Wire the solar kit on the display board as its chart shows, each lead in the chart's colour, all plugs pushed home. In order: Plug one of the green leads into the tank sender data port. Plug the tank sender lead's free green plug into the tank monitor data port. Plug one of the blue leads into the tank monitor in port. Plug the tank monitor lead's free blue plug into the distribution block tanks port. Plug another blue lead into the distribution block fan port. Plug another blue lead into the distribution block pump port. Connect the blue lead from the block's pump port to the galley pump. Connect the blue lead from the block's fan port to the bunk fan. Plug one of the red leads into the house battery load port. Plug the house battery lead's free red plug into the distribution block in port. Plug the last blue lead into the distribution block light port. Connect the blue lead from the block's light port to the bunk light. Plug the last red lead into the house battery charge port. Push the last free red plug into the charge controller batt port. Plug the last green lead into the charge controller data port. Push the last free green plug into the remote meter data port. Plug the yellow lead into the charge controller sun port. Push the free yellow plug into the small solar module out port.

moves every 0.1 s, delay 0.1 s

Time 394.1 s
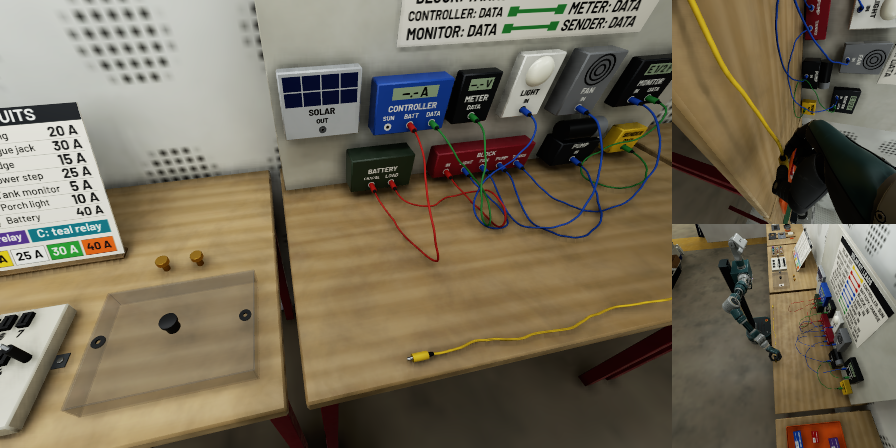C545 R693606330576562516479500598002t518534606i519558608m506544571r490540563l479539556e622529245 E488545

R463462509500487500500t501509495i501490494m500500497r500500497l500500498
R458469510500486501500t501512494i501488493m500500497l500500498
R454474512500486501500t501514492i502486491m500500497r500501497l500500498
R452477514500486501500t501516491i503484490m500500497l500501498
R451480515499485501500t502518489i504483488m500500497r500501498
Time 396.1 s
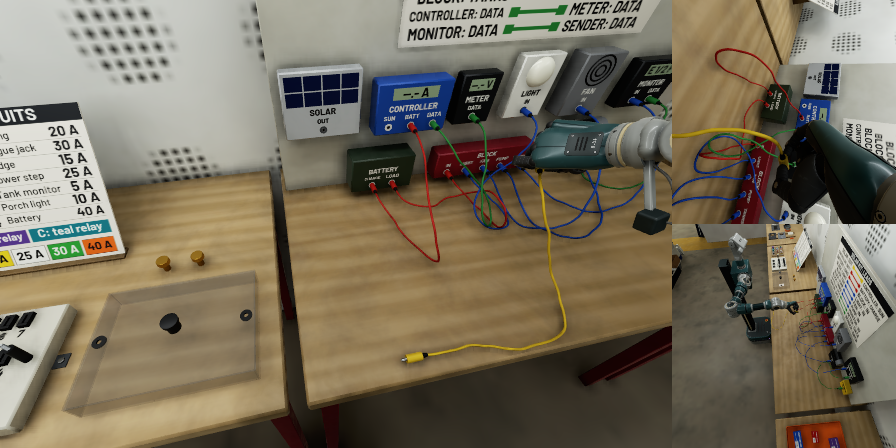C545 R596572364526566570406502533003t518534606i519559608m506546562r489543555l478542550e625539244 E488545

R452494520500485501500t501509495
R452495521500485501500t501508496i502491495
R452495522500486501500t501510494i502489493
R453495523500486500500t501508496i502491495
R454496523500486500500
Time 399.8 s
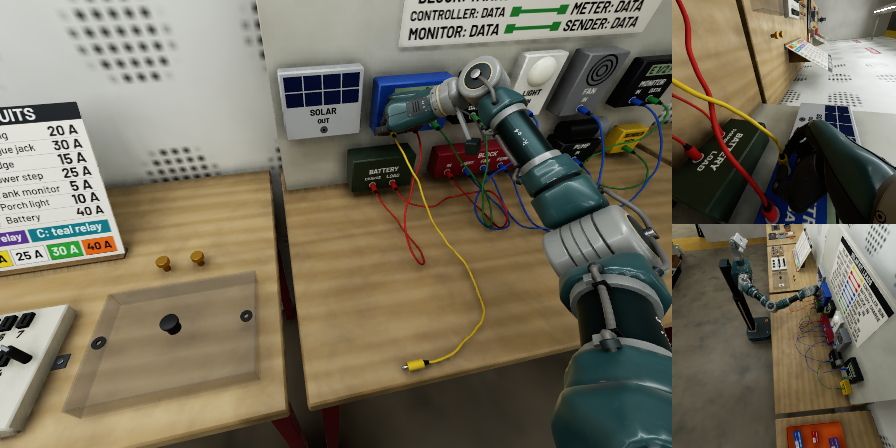C545 R534578408483567572403500477003t518534606i519558608m506546562r489543555l478542550e587569308 E488545

R498499504t500513493i502487492
R498499505t500515492i502485491
R498499505t500517491i501484490
R497499505t501519489i501482488
R497499506500500500500t501520488i503481487
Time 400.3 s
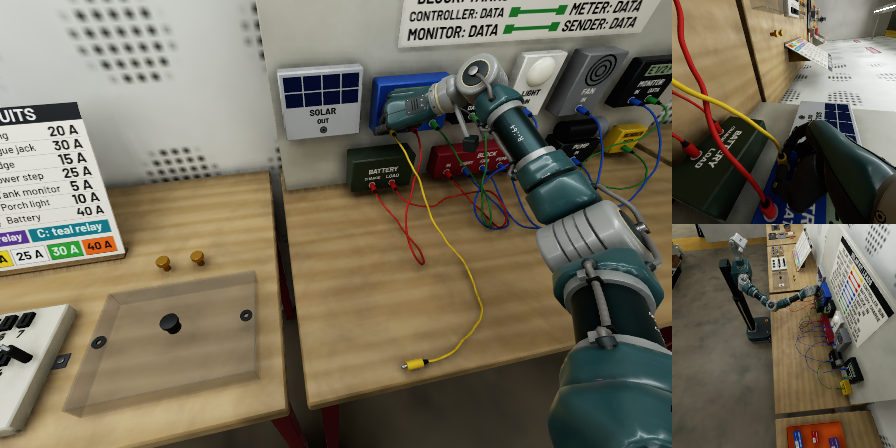C545 R534578410483568572403500477003t519534606i520558607m506546562r489543555l478542550e584569310 E488545

R498499506
R498499506
hold
R498501506
R498501507
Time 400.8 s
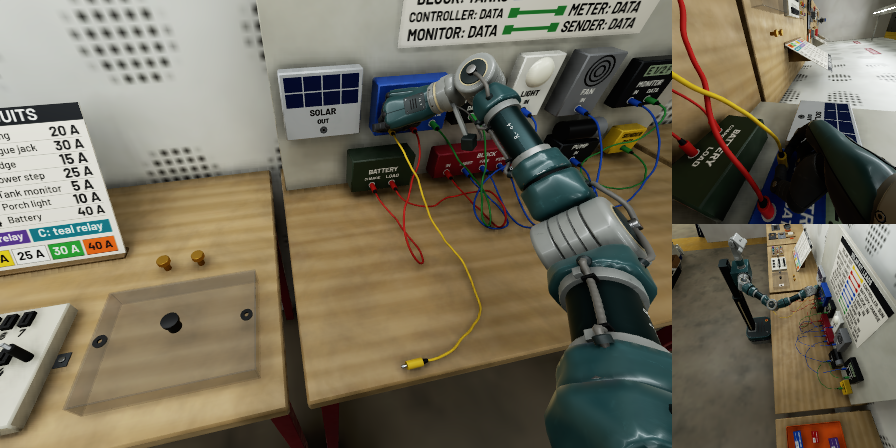C545 R533578412482567572403500476003t520534606i518558607m506546562r490543555l478542550e583568311 E488545

R498500507
R498500508
hold
hold
R498502502499500500500
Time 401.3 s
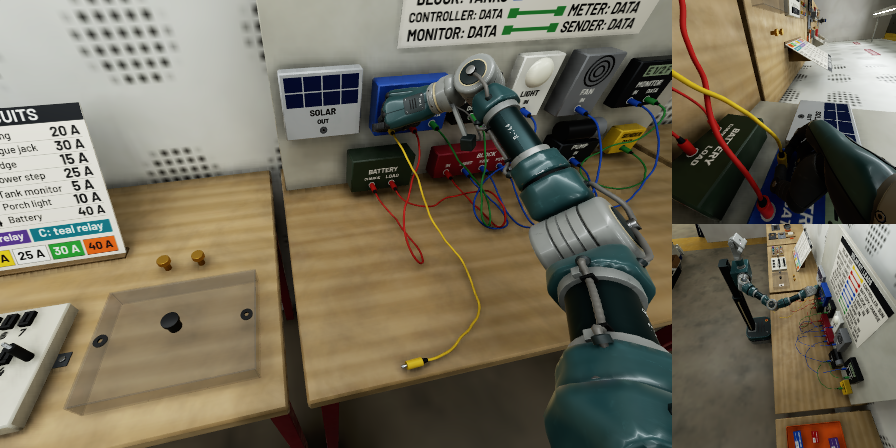C545 R533577412482566573403500476003t521534606i518558607m506546562r490543555l478542550e583568312 E488545

hold
hold
hold
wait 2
R498502502497501499500
R498502500
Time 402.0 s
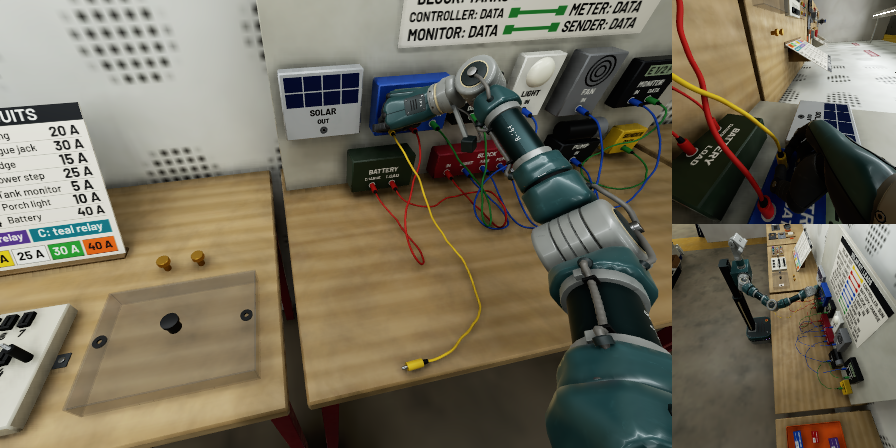C545 R533578412482566573403500476003t521533606i518558607m506546562r490543555l478542550e583569311 E488545

R499502498
R499502497501500501500
R499501497506500502500
R498500498506500501500
R497500500
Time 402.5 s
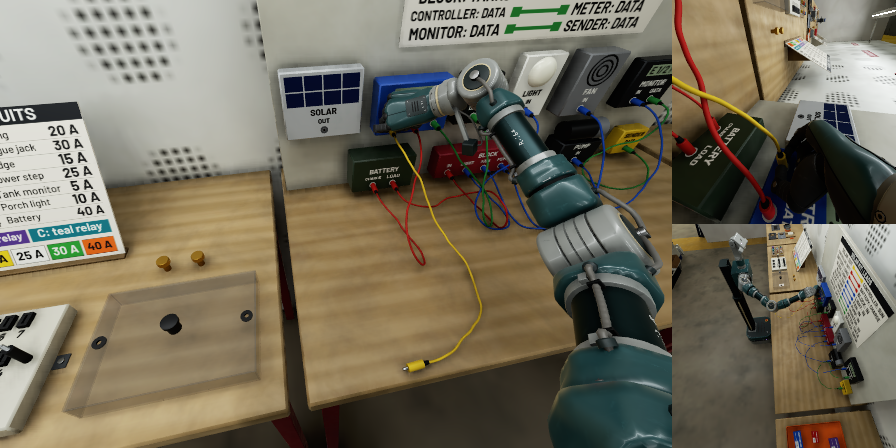C545 R534578411481563576403499476003t520533607i518558607m506546562r489543555l478542550e586570308 E488545

R497500502
R497500504
R498499505
R498498505
R498499505
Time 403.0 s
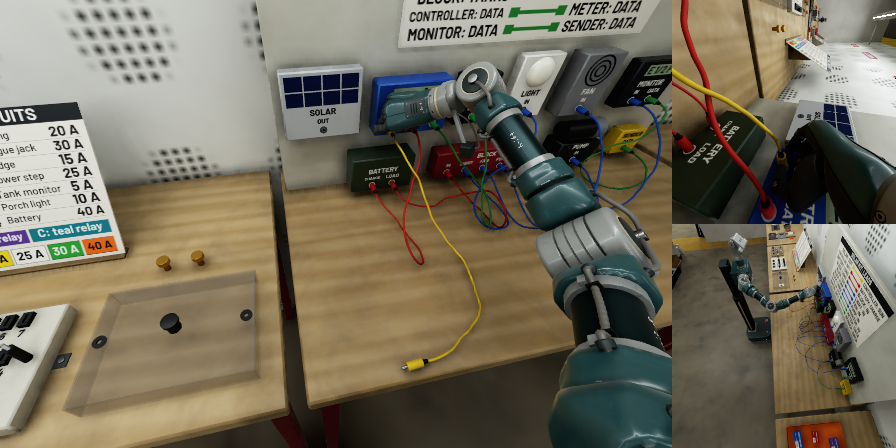C545 R533578412481561577403500476003t520533607i518558607m506546562r489543555l478542550e585571309 E488545

R497502505
R497502505
R497501506
hold
hold
